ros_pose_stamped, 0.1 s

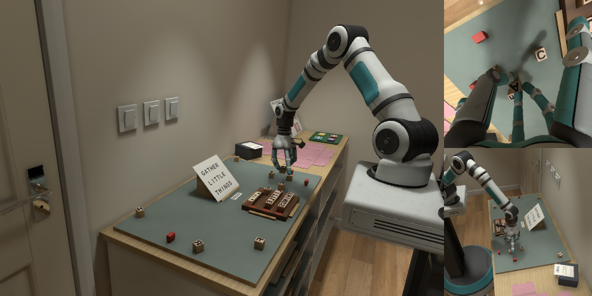R 475 -349 96, -6 5 -100, 97 23 -5, 22, tips 0 -19 147, 106 -35 135, 10 13 146, -12 18 148, -105 -34 135. Base. Camera 122 889 566, 45 -84 -30, -88 -48 3
pose: {position: {x: 0.4747, y: -0.3491, z: 0.0955}, orientation: {x: -0.622, y: -0.782, z: 0.000, w: 0.038}}
gripper: {position: 0.0217}
thumb: {thumb_x: 0.0000, thumb_y: -0.0187, thumb_z: 0.1473}
index: {index_x: 0.1061, index_y: -0.0346, index_z: 0.1346}
middle: {middle_x: 0.0095, middle_y: 0.0132, middle_z: 0.1460}
ring: {ring_x: -0.0121, ring_y: 0.0178, ring_z: 0.1478}
little: {little_x: -0.1054, little_y: -0.0341, little_z: 0.1350}
base: {forward: 0.0000, left: 0.0000, turn_left: 0.000}

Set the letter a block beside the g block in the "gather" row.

pose: {position: {x: 0.4778, y: -0.2874, z: 0.0955}, orientation: {x: -0.614, y: -0.788, z: 0.002, w: 0.050}}
gripper: {position: 0.0069}
thumb: {thumb_x: 0.0000, thumb_y: -0.0155, thumb_z: 0.1459}
index: {index_x: 0.1059, index_y: -0.0347, index_z: 0.1347}
middle: {middle_x: 0.0093, middle_y: 0.0126, middle_z: 0.1462}
ring: {ring_x: -0.0099, ring_y: 0.0133, ring_z: 0.1459}
little: {little_x: -0.1055, little_y: -0.0343, little_z: 0.1349}
base: {forward: -0.0001, left: 0.0000, turn_left: 0.000}
